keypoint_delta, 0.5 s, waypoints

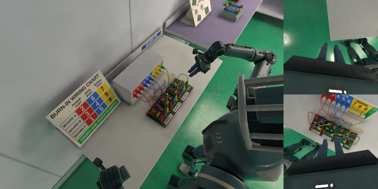R 303 738 667, -45 89 0, -4 -2 100, 22. L -99 762 85, -5 100 7, 82 0 57, 22. Base. Camera 1055, 1 82 57, 100 -1 0

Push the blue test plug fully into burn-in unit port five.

R540483487507501486498502485 L500500500 B500500500
